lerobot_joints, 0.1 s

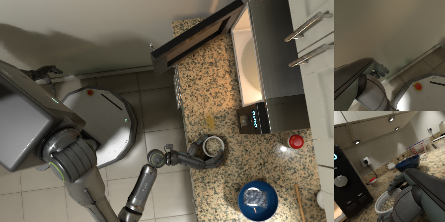R joints -35 40 129 -46 -65 156, 358 -623 953, 90 -24 -36, -17 -96 20, 74, tips 19 11 148, 25 95 150, 4 111 149, -15 104 145, -32 100 132. L joints -37 6 85 27 -32 17, 124 292 489, -13 -47 -87, -76 -51 39, 114, tips 18 13 147, 25 -124 148, 5 -125 149, -15 -125 145, -33 -123 122. Torso joints 792. Camera 286 -435 2098, 6 5 -100, 61 -79 0
{"right_j1.pos": -35.2, "right_j2.pos": 39.6, "right_j3.pos": 128.8, "right_j4.pos": -45.8, "right_j5.pos": -64.8, "right_j6.pos": 155.7, "right_grip.pos": 65, "right_thumb_x.pos": 19.0, "right_thumb_y.pos": 10.5, "right_thumb_z.pos": 148.3, "right_index_x.pos": 24.8, "right_index_y.pos": 94.9, "right_index_z.pos": 149.6, "right_middle_x.pos": 4.5, "right_middle_y.pos": 110.6, "right_middle_z.pos": 149.3, "right_ring_x.pos": -15.1, "right_ring_y.pos": 104.2, "right_ring_z.pos": 144.6, "right_little_x.pos": -32.1, "right_little_y.pos": 99.8, "right_little_z.pos": 131.7, "left_j1.pos": -36.7, "left_j2.pos": 6.0, "left_j3.pos": 85.1, "left_j4.pos": 27.2, "left_j5.pos": -32.0, "left_j6.pos": 17.0, "left_grip.pos": 100, "left_thumb_x.pos": 18.1, "left_thumb_y.pos": 12.6, "left_thumb_z.pos": 147.0, "left_index_x.pos": 25.1, "left_index_y.pos": -124.3, "left_index_z.pos": 148.3, "left_middle_x.pos": 4.8, "left_middle_y.pos": -124.7, "left_middle_z.pos": 149.1, "left_ring_x.pos": -14.9, "left_ring_y.pos": -125.3, "left_ring_z.pos": 144.6, "left_little_x.pos": -33.5, "left_little_y.pos": -123.2, "left_little_z.pos": 122.3, "t1.pos": 791.8}

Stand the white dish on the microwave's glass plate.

{"right_j1.pos": -35.1, "right_j2.pos": 41.2, "right_j3.pos": 130.8, "right_j4.pos": -44.1, "right_j5.pos": -67.1, "right_j6.pos": 154.8, "right_grip.pos": 50, "right_thumb_x.pos": 18.5, "right_thumb_y.pos": 28.5, "right_thumb_z.pos": 146.3, "right_index_x.pos": 24.8, "right_index_y.pos": 90.3, "right_index_z.pos": 148.6, "right_middle_x.pos": 4.6, "right_middle_y.pos": 98.3, "right_middle_z.pos": 148.2, "right_ring_x.pos": -14.8, "right_ring_y.pos": 100.0, "right_ring_z.pos": 144.6, "right_little_x.pos": -33.1, "right_little_y.pos": 99.8, "right_little_z.pos": 129.7, "left_j1.pos": -36.7, "left_j2.pos": 6.0, "left_j3.pos": 85.0, "left_j4.pos": 27.2, "left_j5.pos": -32.0, "left_j6.pos": 17.0, "left_grip.pos": 100, "left_thumb_x.pos": 18.1, "left_thumb_y.pos": 12.6, "left_thumb_z.pos": 147.0, "left_index_x.pos": 25.1, "left_index_y.pos": -124.3, "left_index_z.pos": 148.3, "left_middle_x.pos": 4.8, "left_middle_y.pos": -124.7, "left_middle_z.pos": 149.1, "left_ring_x.pos": -14.9, "left_ring_y.pos": -125.3, "left_ring_z.pos": 144.6, "left_little_x.pos": -33.5, "left_little_y.pos": -123.2, "left_little_z.pos": 122.3, "t1.pos": 791.9}
